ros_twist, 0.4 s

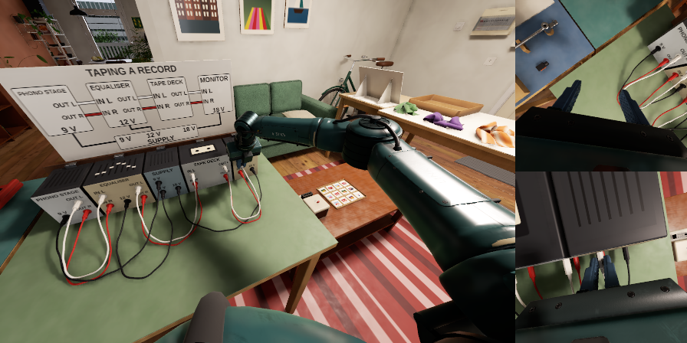R 656 -76 91, 38 9 -92, 20 -98 -1, 11. L 316 458 179, 27 34 -90, 79 -62 0, 70. Base. Camera 112 -19 479, 77 -17 -62, -22 -98 0

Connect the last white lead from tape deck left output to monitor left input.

right_twist: {linear: {x: -0.039, y: -0.007, z: 0.043}, angular: {x: 0.00, y: 0.00, z: 0.00}}
right_gripper: {position: 0.023}
left_twist: {linear: {x: 0.000, y: 0.000, z: 0.000}, angular: {x: 0.00, y: 0.00, z: 0.00}}
left_gripper: {position: 0.070}
cmd_vel: {linear: {x: 0.000, y: 0.000}, angular: {z: 0.000}}
